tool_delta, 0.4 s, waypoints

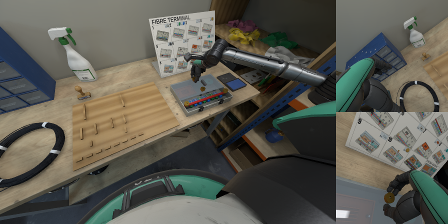R 157 401 511, 0 100 -2, -10 2 99, 26, tips 16 27 123, 24 68 125, 7 68 124, -10 41 56, -22 41 51. L -462 62 133, 1 100 0, 45 0 -89, 96, tips 15 12 123, 21 -106 124, 4 -106 125, -13 -107 122, -28 -104 102. Base. Head -18 52. Camera 1363, 1 82 57, 100 -2 0

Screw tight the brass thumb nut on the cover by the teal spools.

R499501498498500416504t500498501i500500500m500502501r500500505l501499504 L500499500501500501500 B500500500
